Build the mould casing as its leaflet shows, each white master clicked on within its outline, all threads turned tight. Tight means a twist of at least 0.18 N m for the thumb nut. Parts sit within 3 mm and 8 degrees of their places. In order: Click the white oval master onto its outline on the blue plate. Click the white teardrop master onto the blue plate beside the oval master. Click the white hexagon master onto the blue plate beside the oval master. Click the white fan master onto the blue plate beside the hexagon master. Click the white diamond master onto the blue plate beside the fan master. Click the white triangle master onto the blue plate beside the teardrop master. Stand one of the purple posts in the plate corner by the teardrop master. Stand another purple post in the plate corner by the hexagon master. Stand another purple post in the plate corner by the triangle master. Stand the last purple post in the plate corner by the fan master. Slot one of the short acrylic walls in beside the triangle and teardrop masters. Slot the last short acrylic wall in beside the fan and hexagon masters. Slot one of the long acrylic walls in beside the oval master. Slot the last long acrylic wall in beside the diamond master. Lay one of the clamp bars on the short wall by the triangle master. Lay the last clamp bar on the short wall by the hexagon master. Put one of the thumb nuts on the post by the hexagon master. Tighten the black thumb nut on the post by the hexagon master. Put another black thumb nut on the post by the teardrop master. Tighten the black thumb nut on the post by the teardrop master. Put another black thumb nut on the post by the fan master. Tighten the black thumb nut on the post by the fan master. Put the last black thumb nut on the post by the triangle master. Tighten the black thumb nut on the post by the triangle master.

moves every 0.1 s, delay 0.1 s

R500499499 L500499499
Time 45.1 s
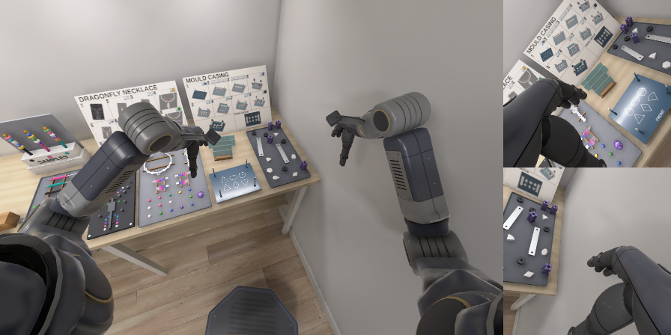C554 R566610350500600500508500600096t515488623i521606624m504606625r487607622l472604602e595610273 L462610338500600500492500400096t515512623i521394624m504394625r487393622l472396602e400600283

B503502504
B511508515
R499500500 B522516530
B532524544
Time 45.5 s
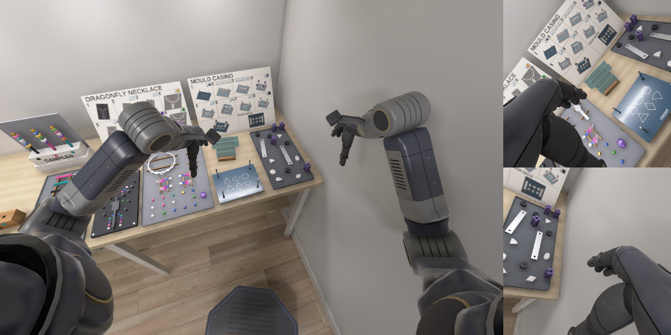C553 R566610351499600500508500600096t515488623i521606624m504606625r487607622l472604602e595610273 L461610339499600500492500400096t515512623i521394624m504394625r487393622l472396602e399600285

B539531555
B544535562
B546536564
B544535563
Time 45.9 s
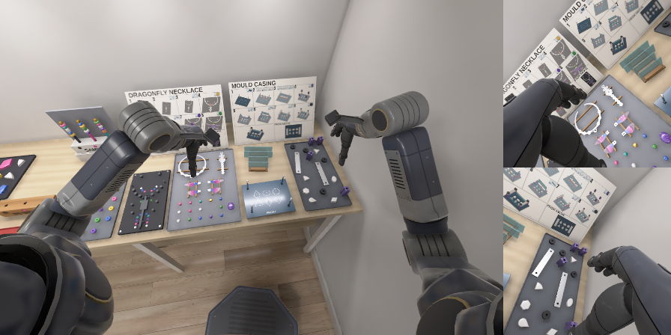C554 R566611350500600499508501600096t515488623i521606624m504606625r487607622l472604602e598610268 L461611339500600499492499400096t515512623i521394624m504394625r487393622l472396602e402600282

B541533559
L501498494 B536529552
B528522540
B518514526
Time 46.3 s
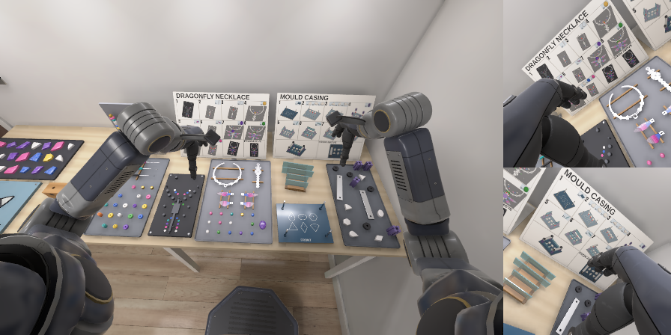C554 R566610349500600500508500600096t515488623i521606624m504606625r487607622l472604602e596610272 L462610338500600499492499400096t515512623i521394624m504394625r487393622l472396602e400600282

B508506512
hold
hold
hold
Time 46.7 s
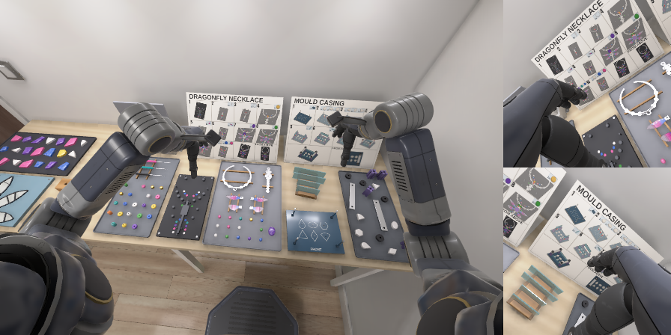C554 R567610349500600500508500600096t515488623i521606624m504606625r487607622l472604602e596610273 L462610338500600500492500400096t515512623i521394624m504394625r487393622l472396602e400600282

hold
hold
hold
hold
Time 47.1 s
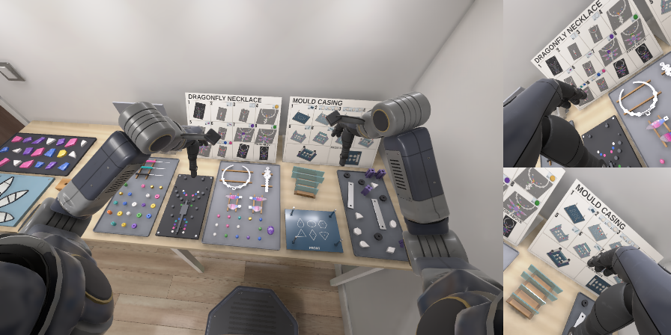C554 R566610350500600500508500600096t515488623i521606624m504606625r487607622l472604602e596610273 L462611339500600499492499400096t515512623i521394624m504394625r487393622l472396602e400600283

hold
hold
hold
R500504500e500503501 L500504500e500504501
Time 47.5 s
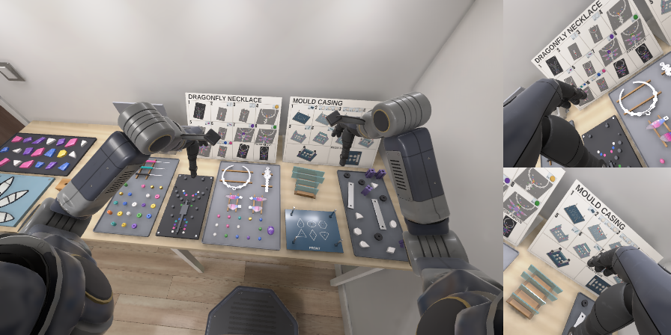C554 R566610350500600500508500600096t515488623i521606624m504606625r487607622l472604602e595610274 L462610338500600500492500400096t515512623i521394624m504394625r487393622l472396602e399600283

R499511500e500511501 L499511500e500511501
R499518499e499518500 L499519499e500519500
R500524499e499523499 L500524499e501523498
R500526499e499524498 L501525498e501524498
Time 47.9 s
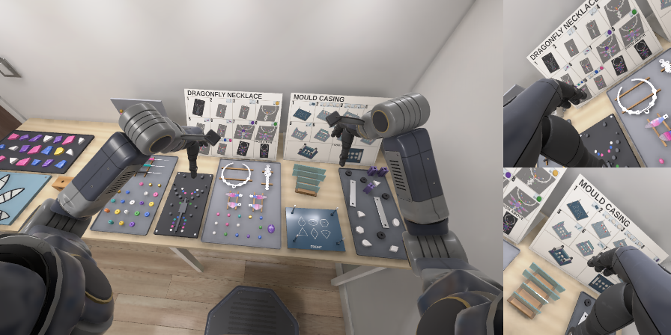C554 R566611350500600500508500600096t515488623i521606624m504606625r487607622l472604602e595609273 L462611339500600499492499400096t515512623i521394624m504394625r487393622l472396602e400599282

R500522498e499522499 L500522498e501522499
R500518498e500519501 L500519499e500520501
R500519499e500519501 L500519499e500520501
R500517499e501518502 L500517499e500518502
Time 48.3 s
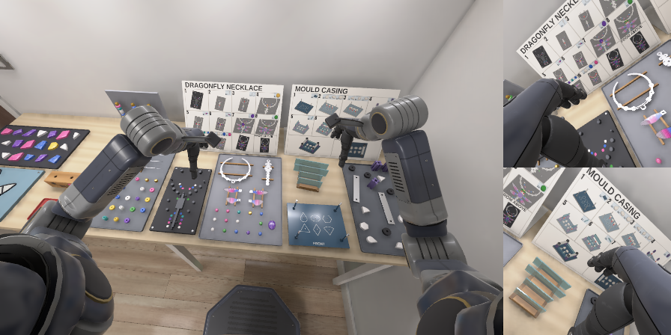C554 R566612350500600500508500600096t515488623i521606624m504606625r487607622l472604602e595610273 L462612339500600499492499400096t515512623i521394624m504394625r487393622l472396602e400600282

R500510499e501513504 L500510499e500513505
hold
hold
hold
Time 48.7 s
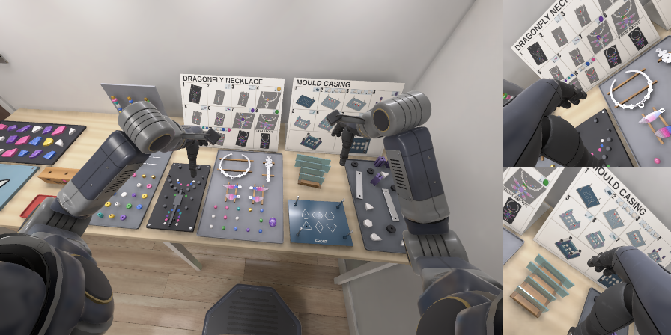C554 R566610350500600500508500600096t515488623i521606624m504606625r487607622l472604602e595610273 L462610339500600499492499400096t515512623i521394624m504394625r487393622l472396602e400600283

hold
hold
Rm500499500
Ri498500500m500488501r500494501l500499500
Ri496500500m500457488r500467498l502482507
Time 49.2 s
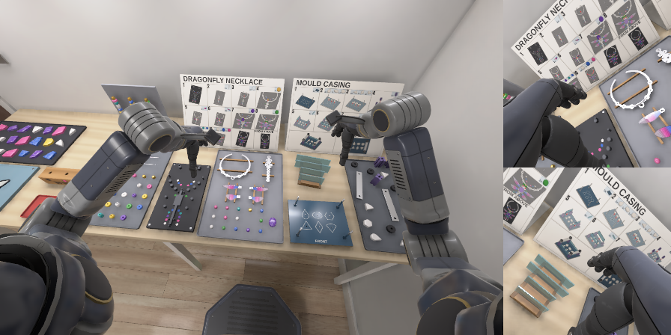C554 R566610350500600500508500600096t515488623i521606624m504606625r487607622l472604602e595610274 L462610339500600499492499400096t515512623i521394624m504394625r487393622l472396602e400600283

Ri495500500m501442464r502438474l505451500
Rm502456455r502444453l507437474
Ri498500500m502480465r503469452l505456455
R500500499m501495485l503484459
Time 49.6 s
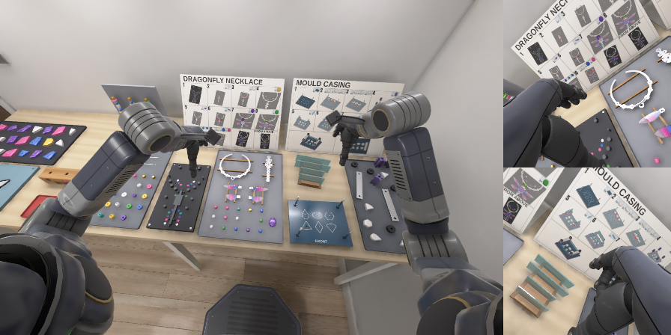C554 R566610350500600500508500600073t515488623i516604624m505546587r490542587l478544592e595610274 L462610339500600499492499400096t515512623i521394624m504394625r487393622l472396602e400600283

Rm501498493 L500500499
Rm500499495l501500496
R507503496500501500500t500507501i500493501r500501496l500500497 L494500497
R521510489500503499500t500512501i500489501 L480500494
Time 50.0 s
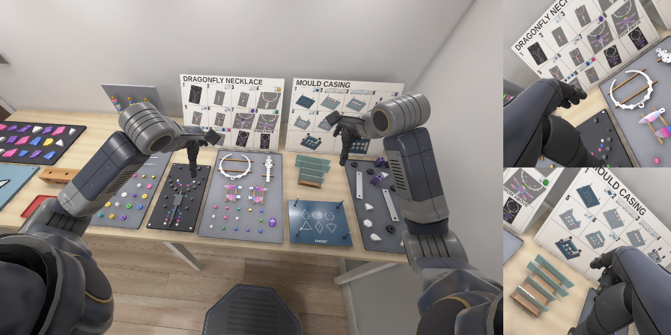C554 R566610350500600500508500600072t515488623i516605624m506543576r490539570l479539562e595610273 L462610339500600499492499400096t515512623i521394624m504394625r487393622l472396602e400600283

R533517483500505497500t500513501i500488501 L467499491
R540522480500505497500t500511498i499487492 L459499489
R543525479500506497500t500511492i500486487 L455499489e485506460
R544526479499506497500t501513483i501487483 L455500489e487504460
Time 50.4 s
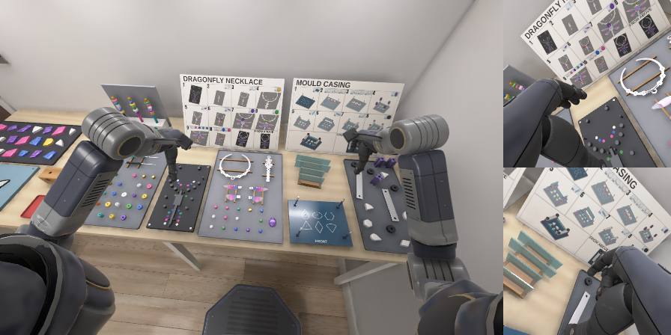C554 R582619343503600500516500599046t515504623i515587622m506543574r490540567l478539559e596616263 L446611335500600500492500400096t515512623i521394624m504394625r487393622l472396602e395604271

R544526480499506497500t500510485i501491489 L455500489
R544527480499506497500t500509489i500497495e492513470 L454500489
R543527480499506497500t500504496i500498499e491511473 L457499490
R543525480499506496500t500501500e489510477 L462499490
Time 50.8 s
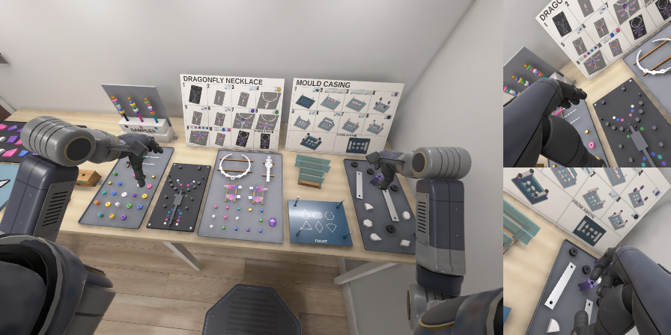C554 R599629336507600498524500597028t516516608i516576608m506543574r490540567l478539559e593623248 L429610331500600500492500400096t515512623i521394624m504394625r487393622l472396602e391606253

R542525481500506497500t500501500i501495499m500500499r500500499l501500499e489508480 L472500493
R543526481500506497500t500500501i500499500m500501500l501500500 L486500497
R543526480499506497500t500501499
R543526480499506497500m500500501
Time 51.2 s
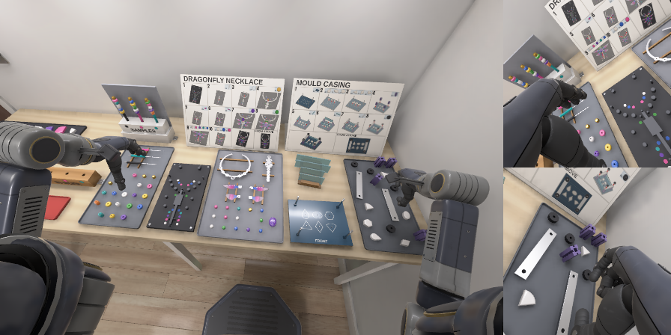C554 R621642326512599496533500594025t516518607i517573607m506544574r490540566l479539559e588627239 L417610328500600500492500400096t515512623i521394624m504394625r487393622l472396602e391607246

R540526482499506497500
R534523484499505497500
R523516488499503498500
R510507494500502499500
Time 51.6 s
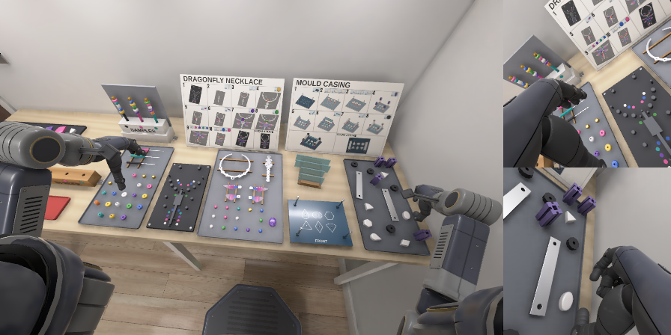C554 R637653319515599493541500591025t516519606i516574607m506543575r490540566l479539559e585629235 L417610328500600499492500400096t515512623i521394624m504394625r487393622l472396602e391607246

R502501498
hold
hold
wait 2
R500499499 L500499498
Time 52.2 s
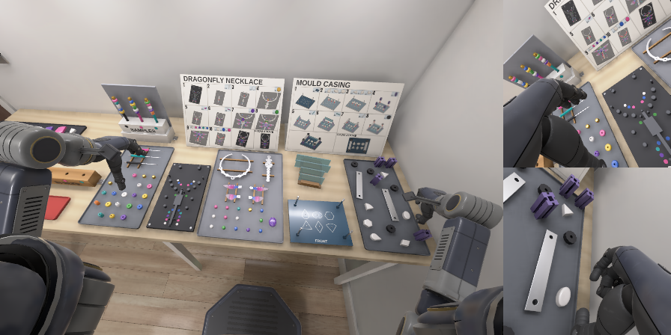C554 R639654319515599493542500591025t516519606i516574607m506543575r490540566l479539559e585629235 L417610328500600499492499400096t515512623i521394624m504394625r487393622l472396602e391607246

hold
L500499498
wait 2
R499506500500497500500
R499512501500494499500
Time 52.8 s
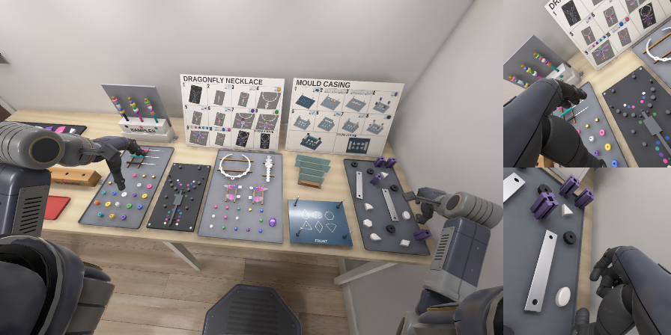C554 R639654319515599493542500591025t516519606i516574607m506543575r490540566l479539559e585629235 L417610328500600499492500400096t515512623i521394624m504394625r487393622l472396602e391607246

R499515501500494499500
R498513501500494500500e499500496
R498508500e501500497
R500502499e500500499
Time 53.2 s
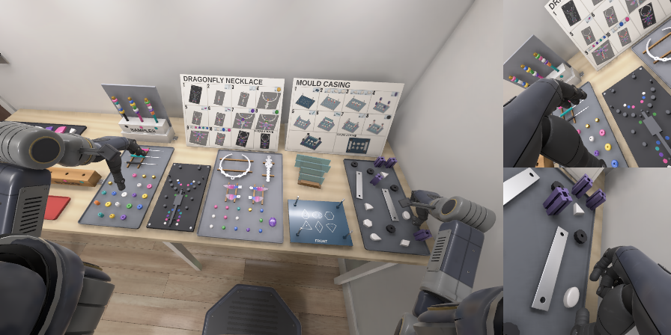C554 R638660319516598494533500594025t516519606i516574607m506543575r490540566l479539559e584629234 L417610328500600499492499400096t515512623i521394624m504394625r487393622l472396602e391607246

Re500500499
hold
hold
R500507499
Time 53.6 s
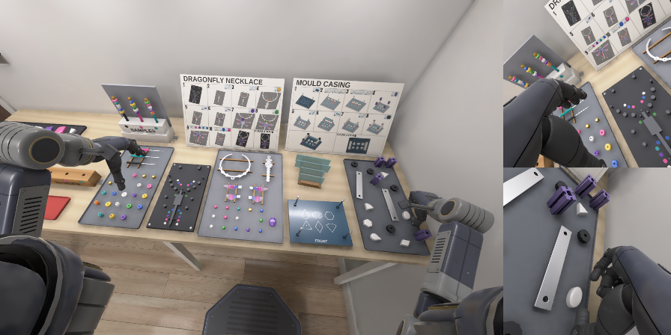C554 R638660319516598494533500594025t516519606i516574607m506543575r490540566l479539559e584629233 L417610328500600499492499400096t515512623i521394624m504394625r487393622l472396602e391607246

R500515499501499500500
R499515499
R499510499
R500506499
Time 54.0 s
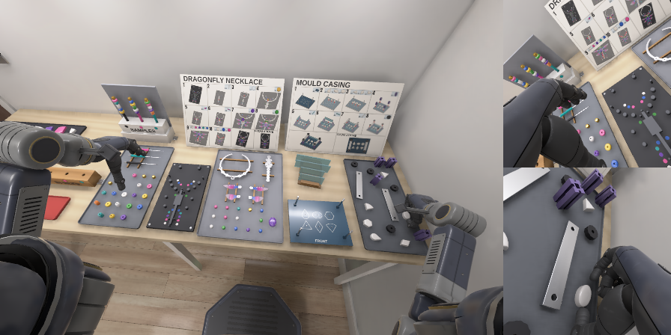C554 R638666319516599495532499595025t516519606i516574607m506543575r490540566l479539559e582630233 L417610328500600499492499400096t515512623i521394624m504394625r487393622l472396602e391607246

hold
hold
Rt501503500i501496500
Rt501504500i501495500
hold
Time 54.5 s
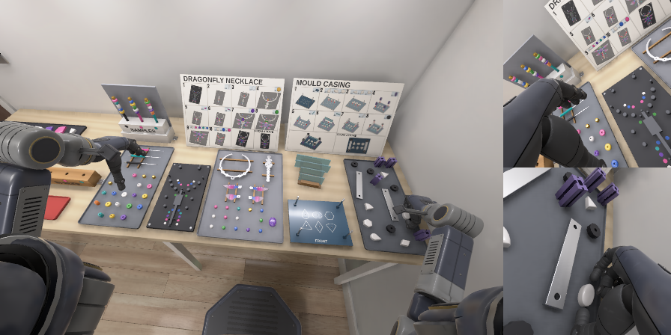C554 R638667319516599495532499595025t516519606i516574607m506543575r490540566l479539559e581630233 L417610328500600499492499400096t515512623i521394624m504394625r487393622l472396602e391607246

Ri500495500
Rt500501500i500495500
Rt500503500i500495500
Rt500504500i500495500
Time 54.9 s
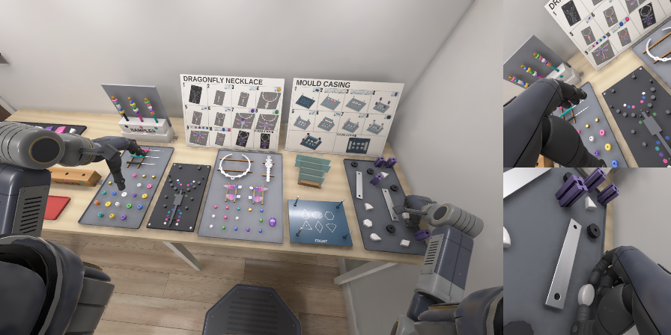C554 R638667319516599495532499595017t517523606i517567608m506543575r490540566l479539559e581630233 L417610328500600499492499400096t515512623i521394624m504394625r487393622l472396602e391607246

Rt499500500i500499500
Rt500503499i501497498m500500499r500500499l500500499
Rt500506498i501494497m500500497r500500497l500500498
Rt501508497i501492496l501500497
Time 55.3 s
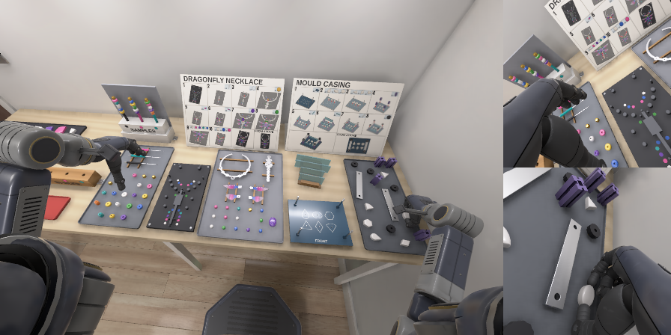C554 R638667319516599495532499595015t517525606i518566608m506543574r490540566l479539559e581630233 L417610328500600499492499400096t515512623i521394624m504394625r487393622l472396602e391607246

Rm500500497r500500497
Rt500504498i501493497m500500497r500500497l501501497
Rt500501499i501495498m500500497
Rm500500497r500500497l500500498
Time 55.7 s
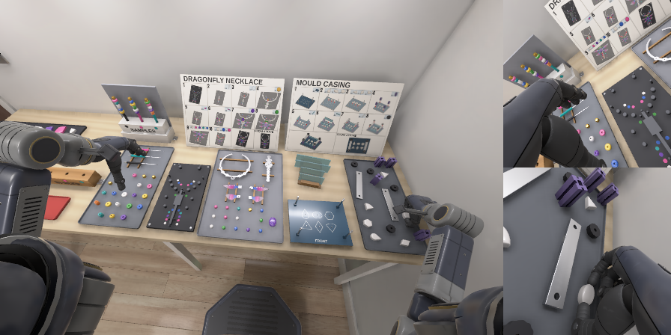C554 R638667319516599495532499595015t517525607i517566608m506543570r490540562l479539555e581630233 L417610328500600499492500400096t515512623i521394624m504394625r487393622l472396602e391607246

R499498499m500500497r500501497l500500498
R492491499500495500500m500500497l500501498
R483484499500489500500
R472481498500481500500m500501498r500501499l500501499
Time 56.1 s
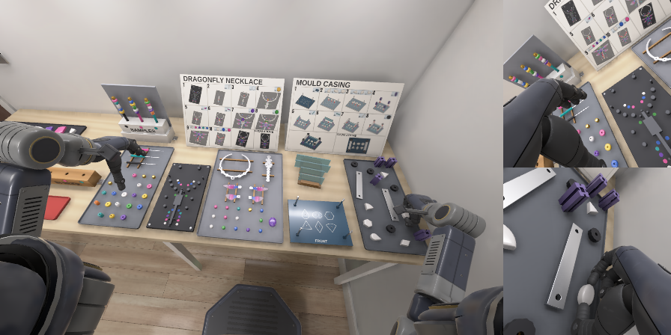C554 R635664319517599496527499596015t517525606i517566608m506543566r490541559l479540553e581630233 L417610328500600499492499400096t515512623i521394624m504394625r487393622l472396602e390607246

R463481498500475500500r500501499
R457483498500472500500t500503499i501494498m500501498r500501498l500501499
R455484498500470500500t500504498i501493497e501499495
R456484499499469501500t499505498r500501498
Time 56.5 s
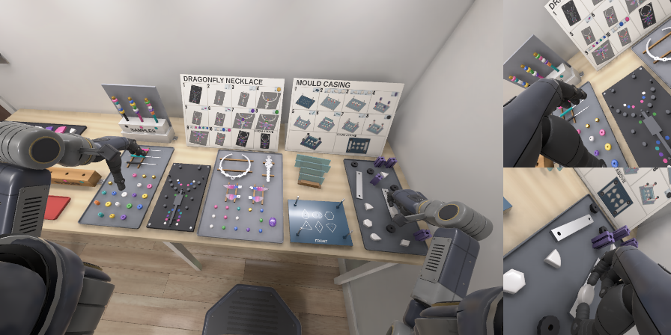C554 R619657319518598503489499599016t518525607i517566608m506545564r490542557l478541552e578631231 L417610328500600499492499400096t515512623i521394624m504394625r487393622l472396602e391607246

R456485498499470501500t499506497i501492496
R454485498500469501500i502491496m500500499
R454485498500468501500
R454489499500469500500t500506497
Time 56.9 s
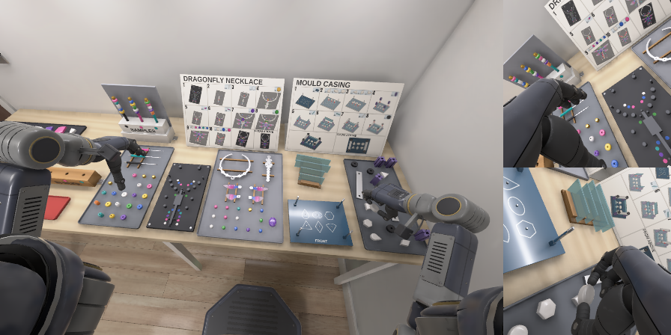C554 R599650319514598510445500584015t517525607i517566608m506545563r490543556l478542551e580630230 L417610328500600499492499400096t515512623i521394624m504394625r487393622l472396602e391607246

R455494499500469500500
R456503498499469501500e513495507
R457512498499470501500e510496507
R457520499500471500500e506498509
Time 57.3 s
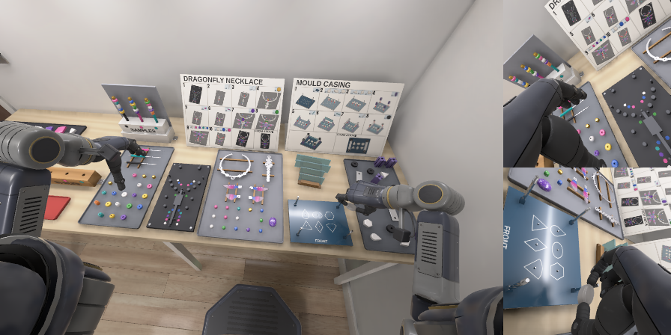C554 R581648319510598514416500554015t517526607i518566608m506545563r490543556l478542551e585629233 L417610328500600499492499400096t515512623i521394624m504394625r487393622l472396602e391607246

R457523499500471500500e505498512
R462521499500474501500
R469517499500479501500
R482510499500488500500
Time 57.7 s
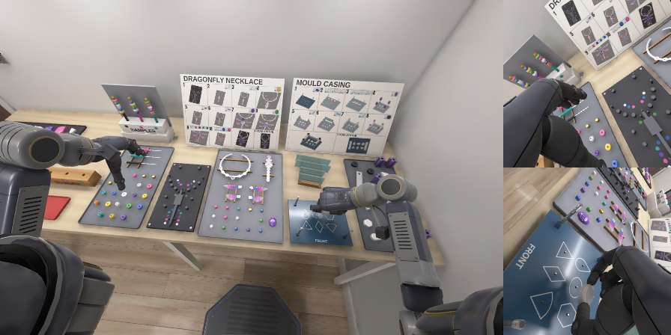C554 R561659318502599517401500510015t517526607i518566608m506545563r490543556l478542551e588628237 L417610328500600499492499400096t515512623i521394624m504394625r487393622l472396602e391606246

R495503499500496500500
Rt500505497i501492496l500500499
Rt500502498i501494497
Rt499501499i500495498
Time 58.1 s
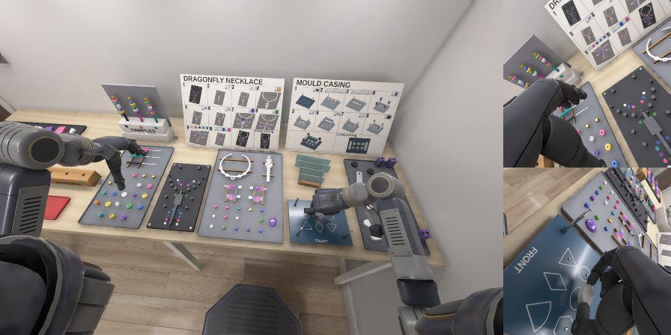C554 R558660318501599516400500503015t517526607i518566608m506545563r490543556l478542551e588627240 L417610328500600499492500400096t515512623i521394624m504394625r487393622l472396602e391607246

Rm500500501r500500501l501500501
R501502500501500501500t499502499
R501507500501498501500
R501510500501498501500r499501499
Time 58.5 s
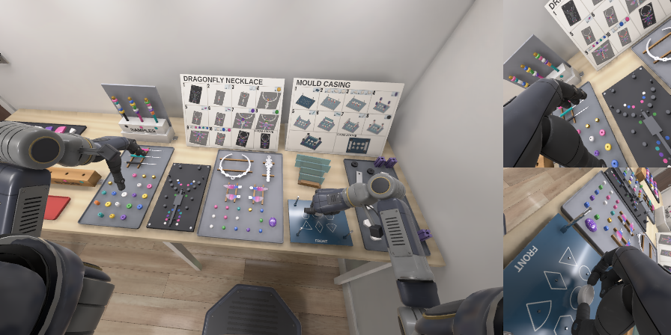C554 R558661319500599517400500503015t517525607i517566608m506545563r490543557l479542551e588627239 L417610328500600499492499400096t515512623i521394624m504394625r487393622l472396602e391606246

R501510500m500500499l500500499
R501510499t500502498
R500510499t500505498i501492497
R500510499t501505499i502490497
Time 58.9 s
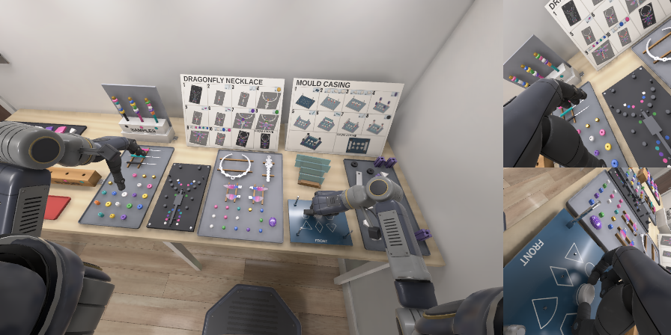C554 R558664319499598518400499501015t517526605i517567608m506545563r490543556l478542551e587628239 L417610328500600500492500400096t515512623i521394624m504394625r487393622l472396602e391607246

R499509500t501507499i502489497
R499506500t501508498i502488496
R500501499t501510497i502487496
R500499499t501511497
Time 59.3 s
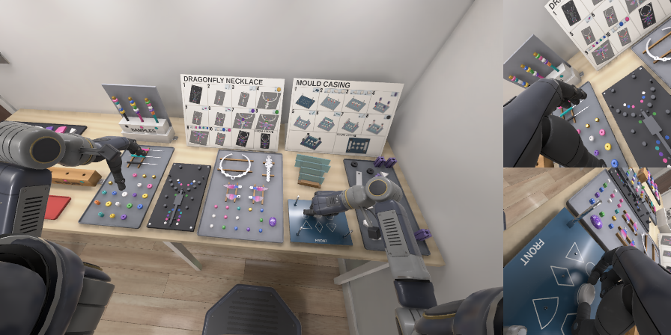C554 R558665320499598518400499501015t517526606i518567607m506545563r489543556l478542551e587628240 L417610328500600500492500400096t515512623i521394624m504394625r487393622l472396602e391607246

R500499499i502487495
hold
hold
Rt500506498i501493497
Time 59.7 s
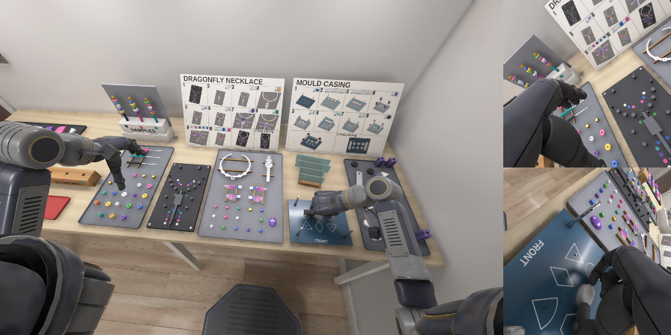C554 R558664319499598518400499501015t517526607i517566608m506545563r489543556l478542551e587628239 L417610328500600499492500400096t515512623i521394624m504394625r487393622l472396602e391606246

Rt501500500i501500500
Rt500498500i500502500
Rt500496500i500503500
Rt499495501i499504500
Rt499496500i499504500
Rt500499499i500504499m500499505r500498504l500499504
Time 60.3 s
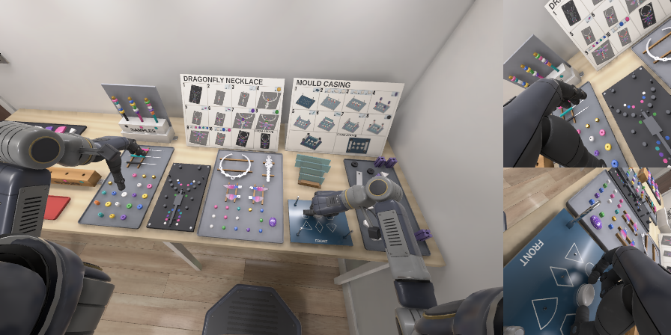C554 R558664319499598518400499501021t517521607i517570608m506545563r489543556l478542551e587628239 L417610328500600499492499400096t515512623i521394624m504394625r487393622l472396602e391606246

Ri500502499m500498507r500499503l500499503
R502495499500502500500t500502499i500497499m500499511r501497509l501498508
R504487498500506500500t500505499i500493498m500500506r500499506l501498505
R508482496499513500500t500502500i500499500m500501504r500499506l501499505
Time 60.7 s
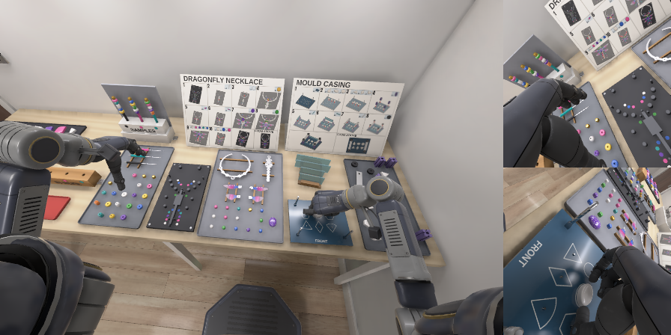C554 R559663319500598518400499504020t516521606i517571607m506543572r490541562l478540556e587628239 L417610328500600499492499400096t515512623i521394624m504394625r487393622l472396602e391606246

R512482493499521500500t501506499i501496499m500501499r500500501l501500500
R516484492498526500500t500500501i499502501m500500501r500500501l500500501e479508482
R518486491498529501500m500500501r500500501e474508484
R518488491498530501500l500500501
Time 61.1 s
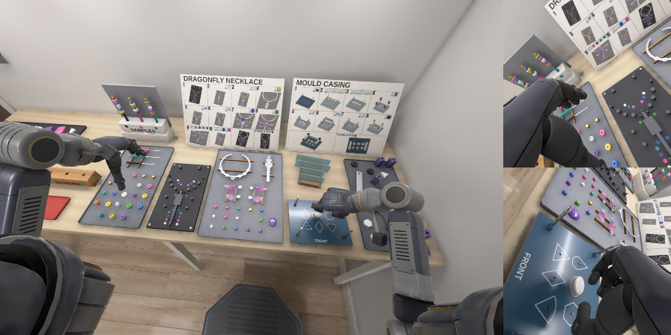C554 R565655316505599515407499536016t517526606i517568607m506543573r490540565l479539559e580631233 L417610328500600499492499400096t515512623i521394624m504394625r487393622l472396602e391607246

R518488492498529501500t500499500i500501500e460510495
R518490493498529501500e453508504
R518492492498529501500e452505507
R518496491498529501500
